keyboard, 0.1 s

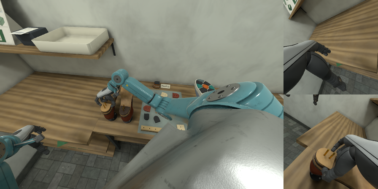R -216 484 326, -3 97 -24, -99 1 14, 37, tips 14 12 118, 15 84 118, 6 45 63. L -426 442 117, 0 100 0, 67 0 -74, 96, tips 15 12 123, 21 -106 124, 4 -106 125. Base. Head -42 49. Camera 628, 0 76 65, 100 0 0

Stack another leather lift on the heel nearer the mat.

R> r1 z3 thumb 0 -1 0 middle 0 0 3
